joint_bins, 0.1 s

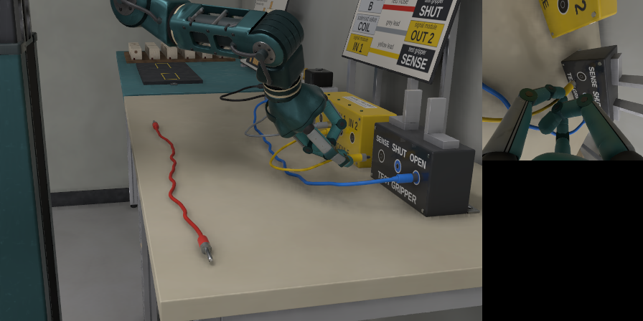R joints 48 6 80 31 -96 -9, 439 -201 875, 72 -4 -69, 43 -75 49, 11, tips 0 -4 146, -19 -11 99, -14 8 152. Torso joints 821. Base. Camera 65 -1067 1145, 21 93 -29, 98 -22 1

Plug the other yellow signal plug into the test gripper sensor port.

127 130 125 128 129 129 0 128 128 128 128 128 128 128 128 128 128 128 128 128
